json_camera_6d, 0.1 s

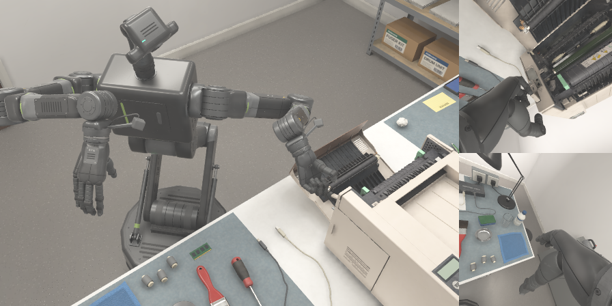R -309 98 1096, 0 67 74, -16 73 -66, 96, tips 15 -12 123, 21 106 124, 4 106 125, -13 107 122, -28 104 102. L 301 103 1244, 59 56 -58, -3 -70 -71, 29, tips 16 -19 107, 16 -82 106, 6 -44 74, -10 -40 66, -21 -39 59. Camera 1264, 0 -67 -74
{"right": {"position": [-0.309, 0.098, 1.096], "rotation": [0.987, 0.119, -0.110, -0.162, 0.731, -0.663], "gripper": 0.096, "thumb": [0.015, -0.012, 0.123], "index": [0.021, 0.106, 0.124], "middle": [0.004, 0.106, 0.125], "ring": [-0.013, 0.107, 0.122], "little": [-0.028, 0.104, 0.102]}, "left": {"position": [0.301, 0.103, 1.244], "rotation": [0.806, -0.439, 0.397, -0.030, -0.700, -0.713], "gripper": 0.029, "thumb": [0.016, -0.019, 0.107], "index": [0.016, -0.082, 0.106], "middle": [0.006, -0.044, 0.074], "ring": [-0.010, -0.040, 0.066], "little": [-0.021, -0.039, 0.059]}}

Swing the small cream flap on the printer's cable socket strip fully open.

{"right": {"position": [-0.308, 0.100, 1.095], "rotation": [0.987, 0.118, -0.110, -0.161, 0.733, -0.661], "gripper": 0.096, "thumb": [0.015, -0.012, 0.123], "index": [0.021, 0.106, 0.124], "middle": [0.004, 0.106, 0.125], "ring": [-0.013, 0.107, 0.122], "little": [-0.028, 0.104, 0.102]}, "left": {"position": [0.298, 0.100, 1.242], "rotation": [0.808, -0.437, 0.396, -0.041, -0.712, -0.701], "gripper": 0.026, "thumb": [0.016, -0.019, 0.106], "index": [0.016, -0.075, 0.110], "middle": [0.006, -0.044, 0.074], "ring": [-0.010, -0.040, 0.066], "little": [-0.022, -0.039, 0.059]}}
